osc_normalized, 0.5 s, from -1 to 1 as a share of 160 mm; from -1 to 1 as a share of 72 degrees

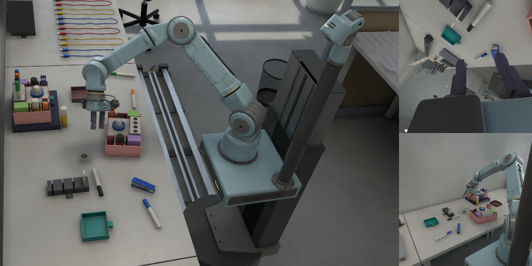R 617 -71 191, 12 61 -78, -61 -58 -54, 42. Base. Camera 774 1123 1313, -32 -67 -67, -95 28 16

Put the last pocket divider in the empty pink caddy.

[0.231, 0.598, -0.115, -0.340, -0.078, 0.306, -0.16, 0.000, 0.000, 0.000]
